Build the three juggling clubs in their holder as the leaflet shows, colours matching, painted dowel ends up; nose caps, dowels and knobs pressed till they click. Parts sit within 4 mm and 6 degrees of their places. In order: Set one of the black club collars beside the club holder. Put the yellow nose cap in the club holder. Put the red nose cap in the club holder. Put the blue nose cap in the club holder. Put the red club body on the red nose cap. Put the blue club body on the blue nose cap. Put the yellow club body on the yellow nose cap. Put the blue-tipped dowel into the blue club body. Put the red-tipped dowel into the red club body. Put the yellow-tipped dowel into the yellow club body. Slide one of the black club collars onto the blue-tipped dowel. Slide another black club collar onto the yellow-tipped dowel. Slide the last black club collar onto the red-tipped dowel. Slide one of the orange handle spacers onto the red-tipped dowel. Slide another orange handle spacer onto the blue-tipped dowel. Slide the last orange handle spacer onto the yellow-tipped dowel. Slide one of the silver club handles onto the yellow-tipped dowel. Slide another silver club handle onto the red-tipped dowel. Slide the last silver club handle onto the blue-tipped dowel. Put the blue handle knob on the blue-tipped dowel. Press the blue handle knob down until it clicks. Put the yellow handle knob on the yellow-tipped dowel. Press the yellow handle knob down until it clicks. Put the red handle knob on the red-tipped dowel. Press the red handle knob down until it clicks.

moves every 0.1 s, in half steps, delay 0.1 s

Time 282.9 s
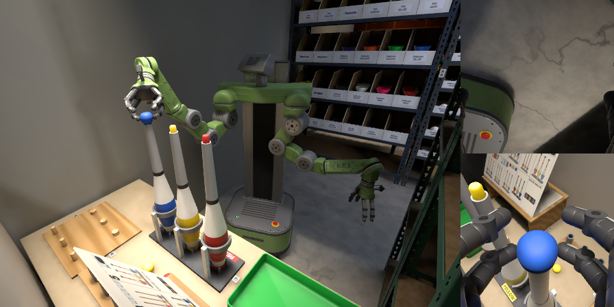C527 R428557430517544412402500482045t518470646i518530647m482525645r482475645e445592519 L658712482500600500500500400126t518574647i518426647m482426647r482574647e597662526

Rm500493497
Rt500498500i500502500m500495498r500505499
Rm500497499r500503499
Rm500498500r500502500
Rm500499500r500501500
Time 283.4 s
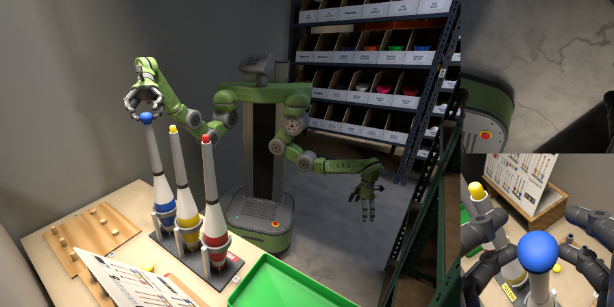C527 R428557430517544412402500481049t518468646i518532647m482526645r482474645e445592519 L658712482500600500500500400126t518574647i518426647m482426647r482574647e597662526

Rm500499500r500500501
Rm500501500r500499500
Rm500502501r500498501
Rm500503501r500497500
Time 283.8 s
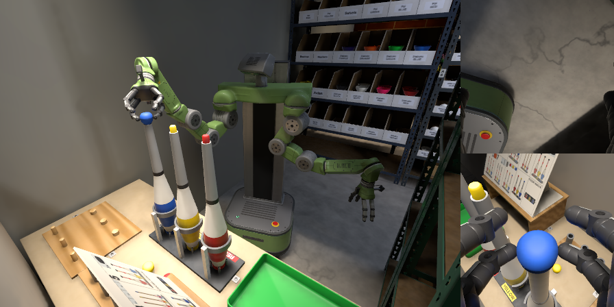C527 R428557430517544412402500481049t518467646i518532647m482527645r482472646e445592519 L658712482500600500500500400126t518574647i518426647m482426647r482574647e597662526

Rm500504501r500496501
Rm500504501
Rr500497500
R501496502r500498500
R501484502m500501500
